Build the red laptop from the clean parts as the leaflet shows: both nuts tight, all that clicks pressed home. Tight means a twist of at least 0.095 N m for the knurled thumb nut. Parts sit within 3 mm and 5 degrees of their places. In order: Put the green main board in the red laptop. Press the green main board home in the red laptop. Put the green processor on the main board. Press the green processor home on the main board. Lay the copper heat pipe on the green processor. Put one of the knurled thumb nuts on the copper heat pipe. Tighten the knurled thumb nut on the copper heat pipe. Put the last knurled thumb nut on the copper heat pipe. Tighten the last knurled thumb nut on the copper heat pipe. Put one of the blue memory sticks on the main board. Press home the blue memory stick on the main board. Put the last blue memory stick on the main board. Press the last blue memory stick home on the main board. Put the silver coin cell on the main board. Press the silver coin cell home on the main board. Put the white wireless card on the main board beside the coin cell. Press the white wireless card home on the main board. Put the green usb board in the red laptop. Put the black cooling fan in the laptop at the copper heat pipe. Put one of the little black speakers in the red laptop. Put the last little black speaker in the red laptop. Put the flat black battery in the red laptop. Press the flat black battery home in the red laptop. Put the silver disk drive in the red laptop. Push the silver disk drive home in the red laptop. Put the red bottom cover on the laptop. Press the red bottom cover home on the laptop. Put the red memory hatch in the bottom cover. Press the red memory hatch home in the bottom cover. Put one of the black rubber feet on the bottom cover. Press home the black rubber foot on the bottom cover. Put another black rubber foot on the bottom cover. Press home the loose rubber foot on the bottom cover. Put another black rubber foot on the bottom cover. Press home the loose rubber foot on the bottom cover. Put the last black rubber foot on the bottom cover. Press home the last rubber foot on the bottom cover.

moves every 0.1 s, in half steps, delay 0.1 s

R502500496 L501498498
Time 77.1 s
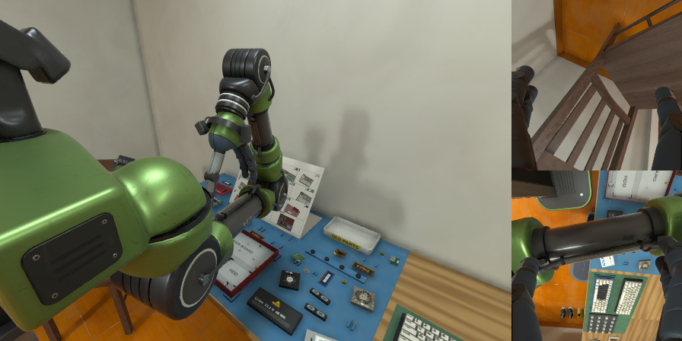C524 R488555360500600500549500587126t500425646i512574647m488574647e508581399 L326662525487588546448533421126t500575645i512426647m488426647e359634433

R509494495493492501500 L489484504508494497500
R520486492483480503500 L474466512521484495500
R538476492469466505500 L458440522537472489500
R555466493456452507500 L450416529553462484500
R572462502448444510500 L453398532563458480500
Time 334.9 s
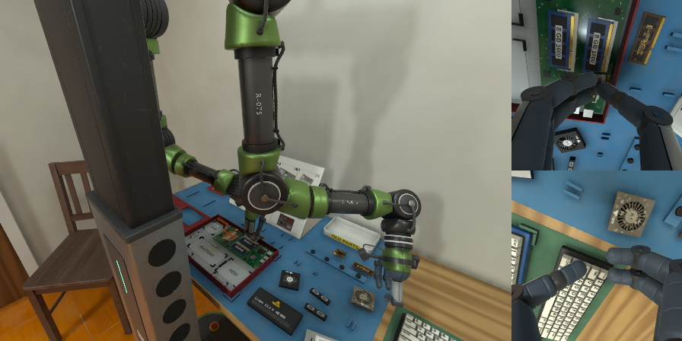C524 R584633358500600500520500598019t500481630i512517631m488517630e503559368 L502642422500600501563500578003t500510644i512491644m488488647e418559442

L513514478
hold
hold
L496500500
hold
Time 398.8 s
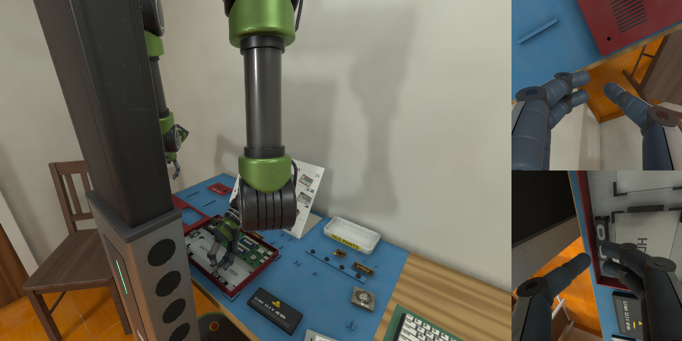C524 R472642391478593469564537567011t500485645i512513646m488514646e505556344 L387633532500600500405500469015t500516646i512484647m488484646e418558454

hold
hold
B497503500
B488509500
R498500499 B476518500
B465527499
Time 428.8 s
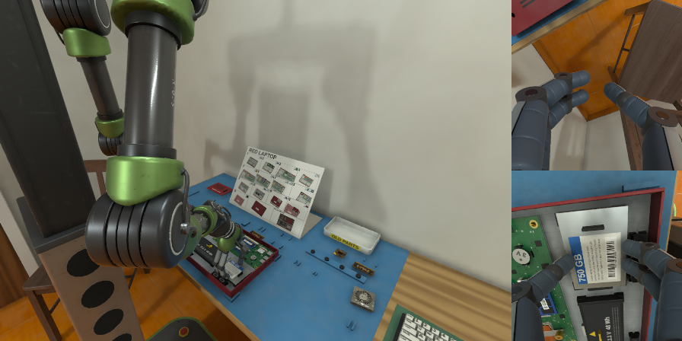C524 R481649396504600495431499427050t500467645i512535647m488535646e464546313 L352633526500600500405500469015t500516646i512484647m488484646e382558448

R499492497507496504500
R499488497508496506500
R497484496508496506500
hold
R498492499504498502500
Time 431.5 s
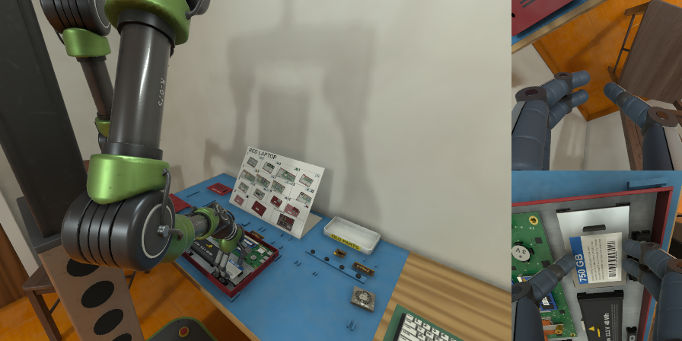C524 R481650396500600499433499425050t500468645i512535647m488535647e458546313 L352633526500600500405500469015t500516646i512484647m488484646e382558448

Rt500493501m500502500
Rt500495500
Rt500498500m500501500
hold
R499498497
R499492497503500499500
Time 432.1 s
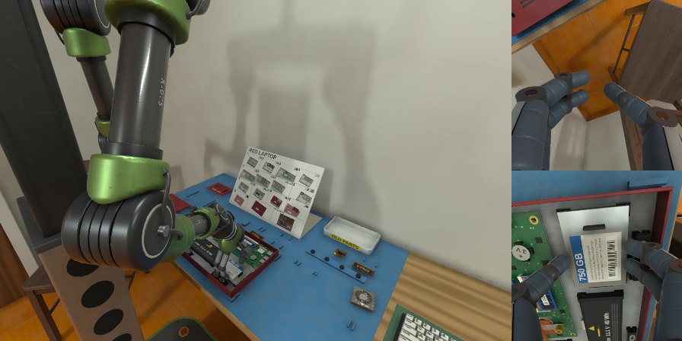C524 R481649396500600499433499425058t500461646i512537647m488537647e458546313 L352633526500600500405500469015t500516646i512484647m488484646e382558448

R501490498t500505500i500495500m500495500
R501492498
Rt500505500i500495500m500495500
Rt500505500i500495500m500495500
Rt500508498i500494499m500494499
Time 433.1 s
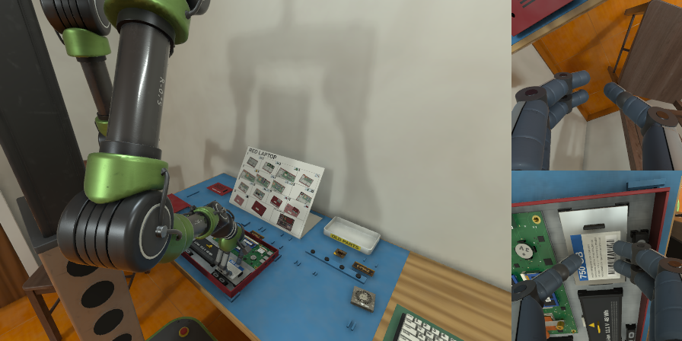C524 R481648396500600500433500425038t500472645i512527646m488528646e457545312 L352633526500600500405500469015t500516646i512484647m488484646e382558448

R501512498
R500516500
R500518500
R498520499
R498524499i500499501m500499501
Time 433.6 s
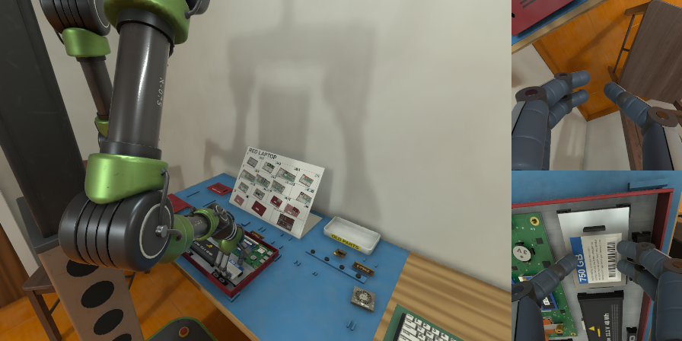C524 R481650396500600501434501425042t500470645i512530646m488530646e457545313 L351633525500600500405500469015t500516646i512484647m488484646e382558448

Rt500503499i500498500m500498500
R500514500t500503500
R500502500t500501501i500500501m500500501
R500488500t500499501i500501501m500501501
R500474500t500498501m500502501
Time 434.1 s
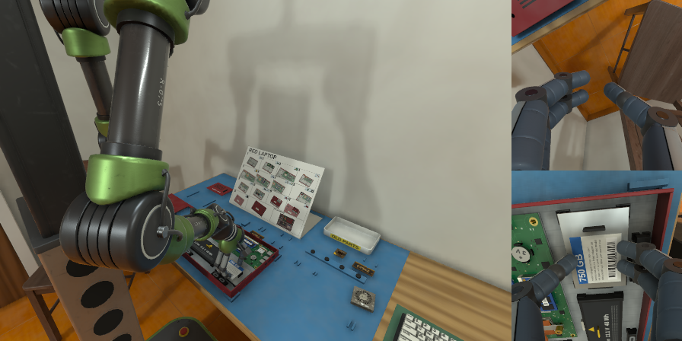C524 R481649396500600500433500425043t500470645i512530646m488530646e458545313 L352633526500600500405500469015t500516646i512484647m488484646e382558448

R500468500i500501500
hold
hold
R499496497
hold
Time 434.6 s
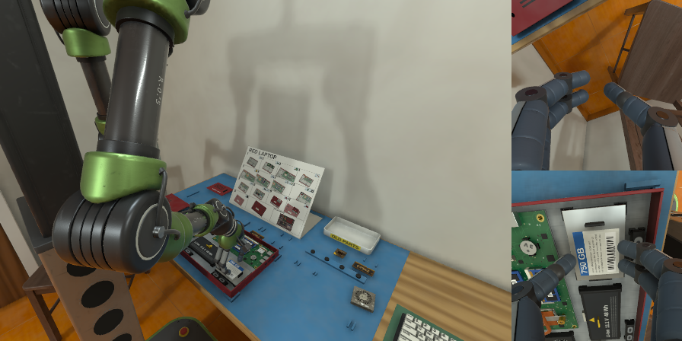C524 R481646396500600500433500425045t500468646i512530646m488531647e457544311 L352632526500600500405500469015t500516646i512484647m488484646e382558448

hold
hold
hold
R501490498
R501482498
R501478498
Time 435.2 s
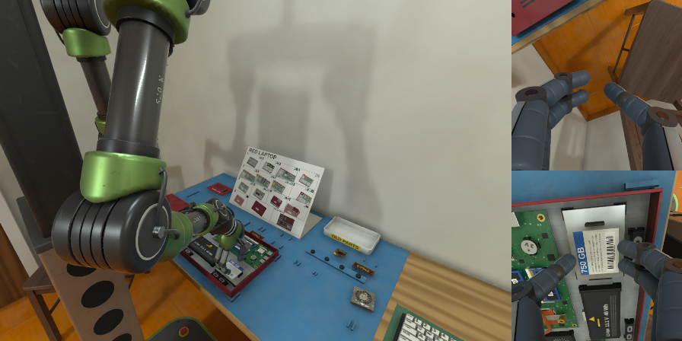C524 R481644396500600500433500425045t500468646i512530646m488531647e457544310 L352633526500600500405500469015t500516646i512484647m488484646e382558448

R498480499
hold
hold
R501498498
hold
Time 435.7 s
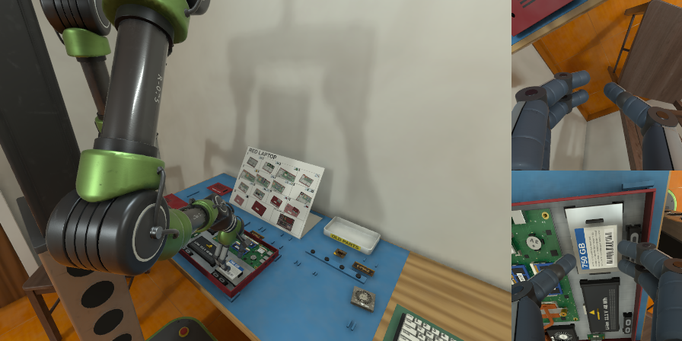C524 R481642396500600500433500425045t500468646i512530646m488531647e457543309 L352633526500600500405500469015t500516646i512484647m488484646e382558448

hold
hold
B498502500
B491508500
B482517500
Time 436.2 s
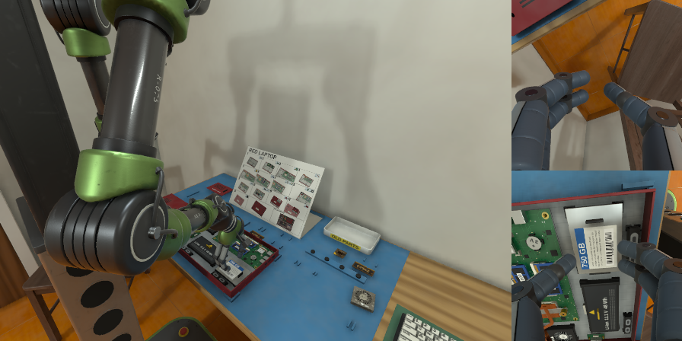C524 R480642396500600500433500425045t500468646i512530646m488531647e455543309 L350632526499600500405499469015t500516646i512484647m488484646e380558448

B473526500
B466534500
B460539500
B456543499
B454544499
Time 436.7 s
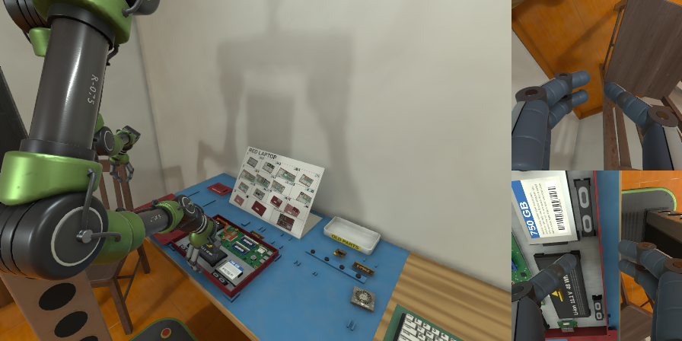C524 R449642394500600500433500425045t500468646i512530646m488531647e429543307 L319633524500600500405500469015t500516646i512484647m488484646e353558446

B455543500
B458540500
B462536500
B468531500
B476523500
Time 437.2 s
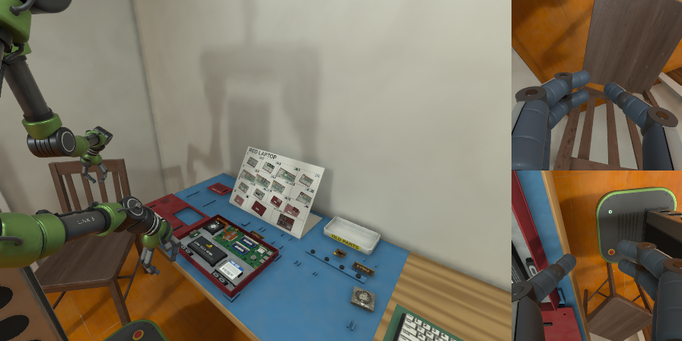C524 R422642392500600501433501425045t500468646i512530646m488531647e398543305 L292633521500600500405500469015t500516646i512484647m488484646e323558444

B485515499
hold
hold
hold
hold
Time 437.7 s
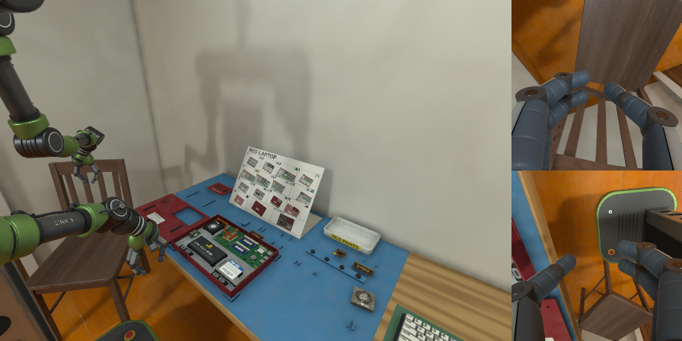C524 R418642392500600501433500426045t500468646i512530646m488531647e392543305 L288632521500600500405500469015t500516646i512484647m488484646e318558443

hold
hold
hold
hold
hold
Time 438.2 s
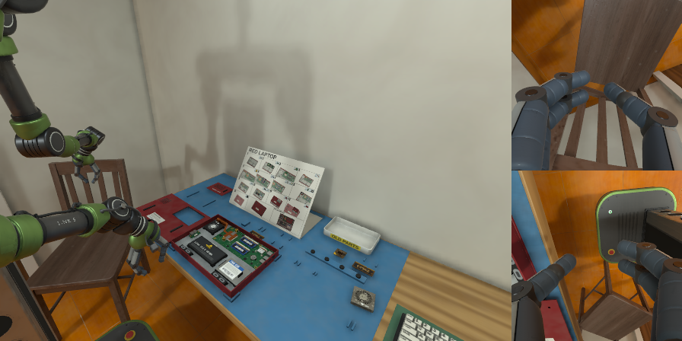C524 R417642392500600500433500426045t500468646i512530646m488531647e392543305 L288633521500600500405500469015t500516646i512484647m488484646e318558444

hold
R504500520500502500500t500501500 L523502494500498500500t500504500i500496500m500496500
R504500542500508500500t500506499i500497500m500496500 L545506486502490501500t500513500i500488500m500488500
R507500572499528502500t500501500i500498500m500498500 L575512479504470500500t500515500i500485500m500486500
R509500591498552504500t500507498i500495499m500495499 L597518474507446499500
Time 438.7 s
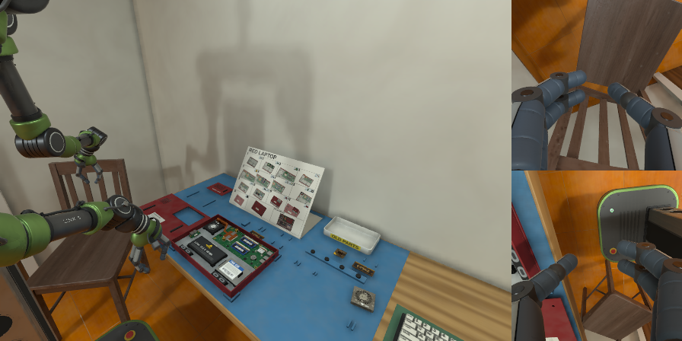C524 R418642399499600500427500431040t500471645i512529646m488529647e395546309 L296634519499600502408500461039t500529646i512473647m488473646e319558442

R510500601498570504500t500498500i500500501m500500501 L610522472511428496500m500494500
R510498601496578503500m500501500 L613524471512420495500
R509498598497582505500i500502501 L608526471512416493500
R509498596497582505500 L602526470513416491500
R509498591497582505500 L599524471511414487500
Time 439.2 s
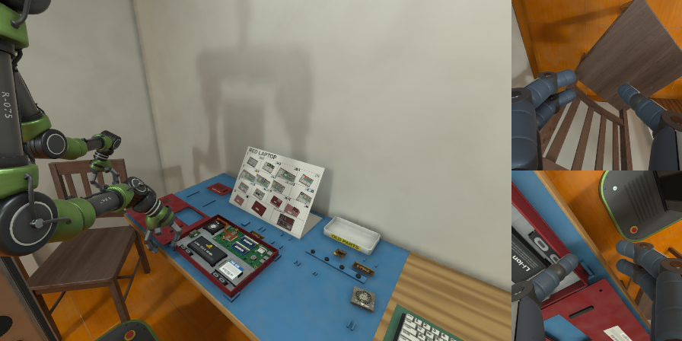C524 R420642417496600500403496474042t500470645i512529647m488529647e400556332 L316638515499599510438507422046t500532646i512469647m488469646e321558440

R509498591498582504500 L597522470508414484500
R509498589500584504500 L596518472503414484500
R509498591500584504500 L596514472497414483500
R509500594502584505500 L597506474490414484500
R509502596502580505500 L597502474485416486500
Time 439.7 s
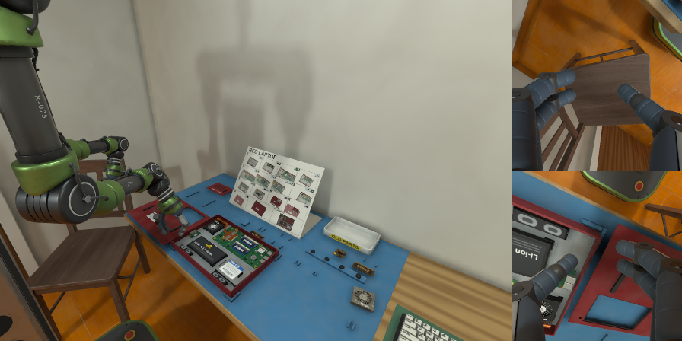C524 R422643436493600503406492533042t500470645i512529647m488529646e402559359 L336642510501599513495513401046t500532646i512469647m488469646e322559439

R509512594502572505500 L597498474479416488500
R508522584501560503500 L599496471477416488500
R506528556501540503500 L604494471474416489500
R503530530 L608498471475418492500
R501522507 L605510472479424494500
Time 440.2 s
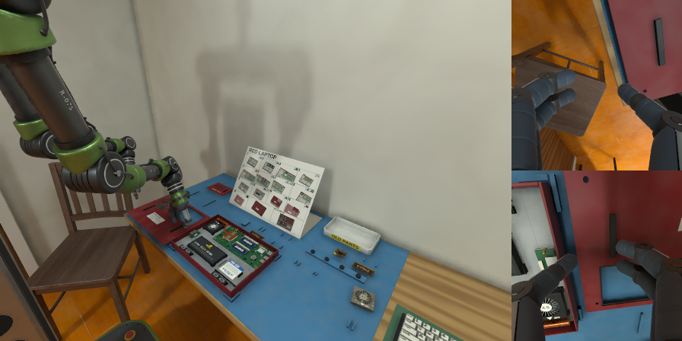C524 R423647452492599507425490566042t500470645i512529647m488529646e405556380 L357642504504600498551497414046t500532646i512469647m488469646e323558442

L596522474485434495500
L568532480491454496500
L537532489
L513524495
hold
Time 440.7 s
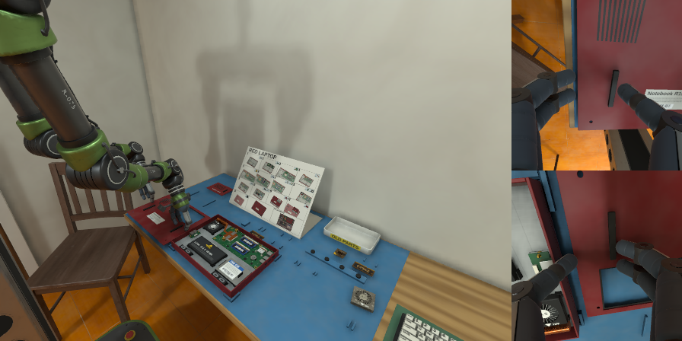C524 R423649452492599507426489566042t500470645i512529647m488529646e405555382 L370648501507599493574490434046t500532646i512469647m488469646e325558443

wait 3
L501498498
hold
hold
L501498498
hold
hold
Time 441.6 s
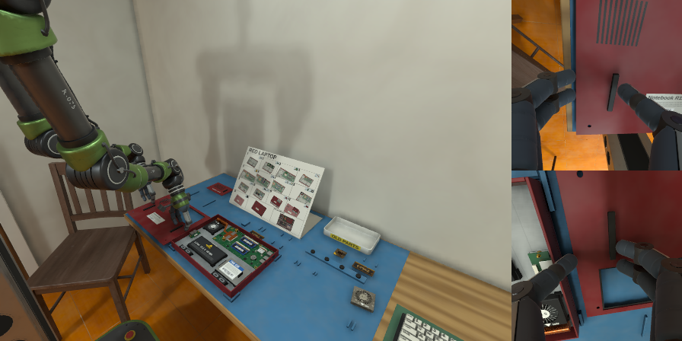C524 R423649452492599507426489566042t500470645i512529647m488529646e405555382 L370648501508599493574490434046t500532646i512469647m488469646e325558443

R498502499 L498502495
R497506501499500497500 L496508494
R497512501 L496514494
R498516499 L497518496
R499518497500500500500 L499518497
R499514497 L499514497
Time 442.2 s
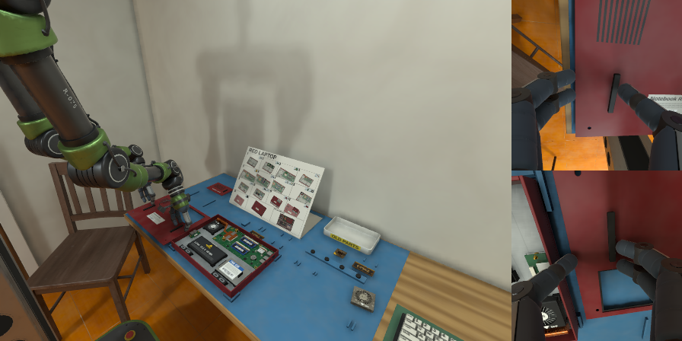C524 R423651452493600507426491566042t500470645i512529647m488529646e405555384 L369651500508599493574490434046t500532646i512469647m488469646e325558444

R501508498 L499508497
hold
hold
hold
hold
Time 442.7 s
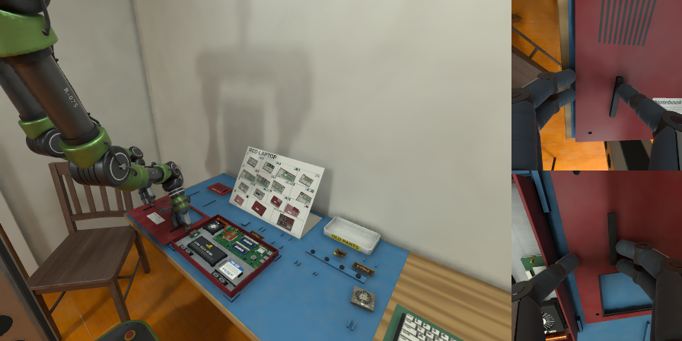C524 R423652453493600506426491566041t500471645i512529647m488529646e405554385 L369652500508599493574490434046t500532646i512469647m488469646e325558444

Rt500504500i500494499m500495500 Lt500495500i500506500m500505500
L501500498500500500500
Rt500499500m500495500 Lt500495500i500506500m500505500
Ri500501500m500495500 Lt500494500i500500499m500499500
Rt500499500i500501500m500495500 Li500500499
Rm500494500 Lt500494499
Lt500494499
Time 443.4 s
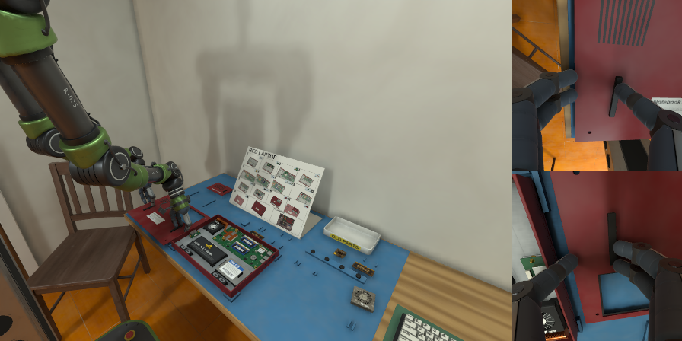C524 R423652453493600507426490566038t500470645i512527646m488525647e405554385 L369652500508599493574489434038t500526646i512471647m488471647e325558445

Rm500494499 Lt500494499
Rm500493499
Lt500495500
Lt500496499i500503499m500503499
Lt500488496i500509498m500509498
Lt500480492i500515496m500515496
Rm500497499 Lt500478491i500516496m500516496
Rt500508498i500494498m500491497 Lm500515496
Rt500517495i500487497m500485495
Rt500522493i500484496m500481494
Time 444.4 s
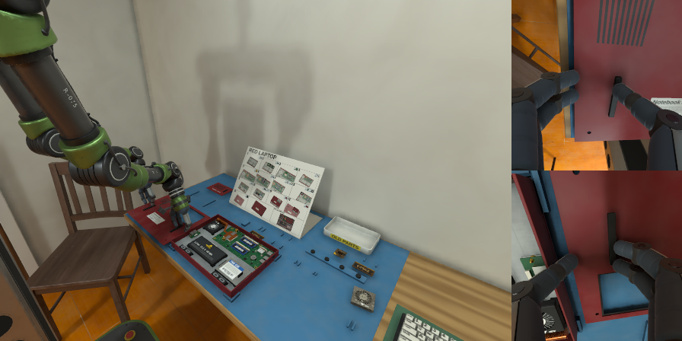C524 R423652453493600507426490566036t500471645i512524646m488524646e405555384 L370652500508599493574490434036t500526645i512473646m488473646e325558444

hold
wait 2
R500496496 L498494499
R500488496 L498486499
R500472496 L498470499
R503458495 L501454498
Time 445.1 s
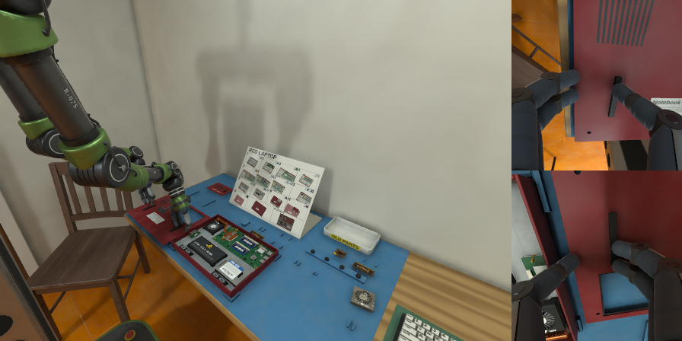C524 R423650453492599507426490566036t500472645i512525646m488525647e405555383 L369651500507599493574490434036t500526645i512473646m488473646e325558443

R512446486 L511442487
R526442475 L525440477
R546456460 L545454462
R563474449 L561472450
R572490440 L571488441
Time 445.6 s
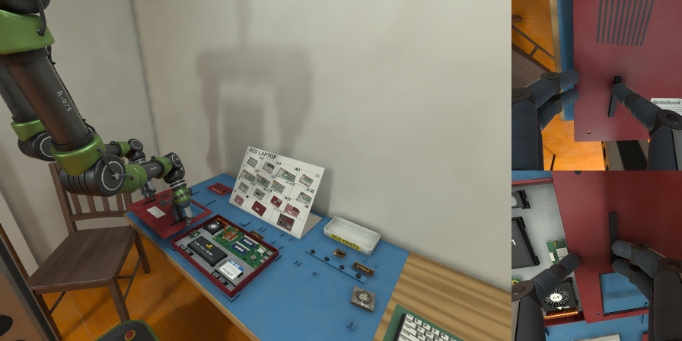C524 R429641448492599507426489566036t500472645i512525646m488525647e405557374 L375641496507600493574490434036t500526645i512473646m488473646e323559437

R576498437 L577494440
R577500435 L577496438
R577500435 L576498437
R576500437 L576496437
R576500437 L576498437
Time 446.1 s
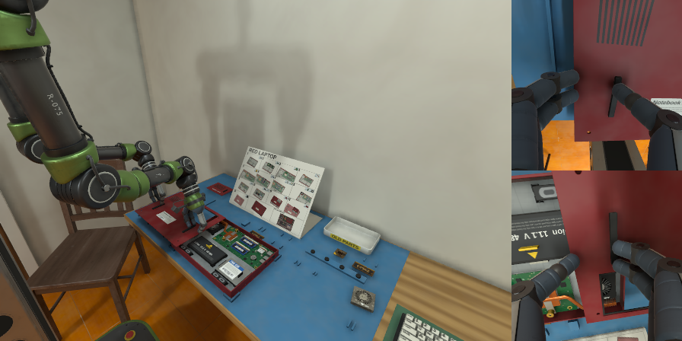C524 R444641435492599507426489566036t500472645i512525646m488525647e406558366 L391641483507600493574490434036t500526645i512473646m488473646e323559434

R577498438 L577498438
R577500438499502497500 L577498438
R576500437 L577498440
R576500437 L577498440
R576498437 L576498437
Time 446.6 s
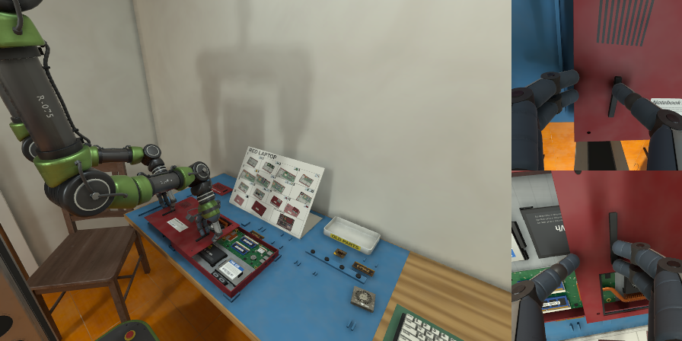C524 R460641423492599508426489566036t500472645i512525647m488525647e406559362 L407641471507600494574491434036t500526645i512473646m488473646e326559435

R576498437 L576496437
R576498437 L577496438
R576500437 L576498437
R576500437 L577498438
R576500437 L576498437
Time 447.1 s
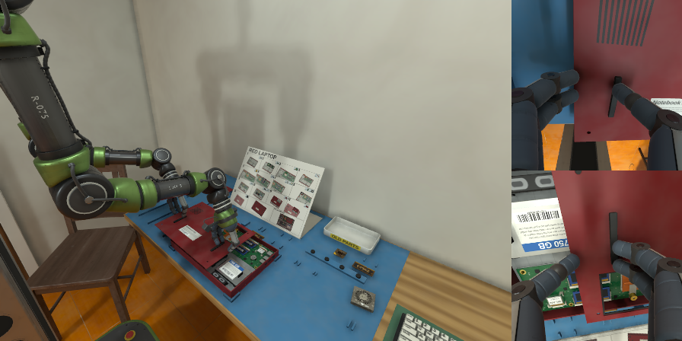C524 R476641411492599508426489566036t500472645i512525647m488525647e407559361 L423641459507600494574491434036t500526645i512473646m488473646e333558437

R575498439 L577496440
R574498441 L574498441
R567502446 L567500446
R556506454 L556504454
R538512468 L538510468
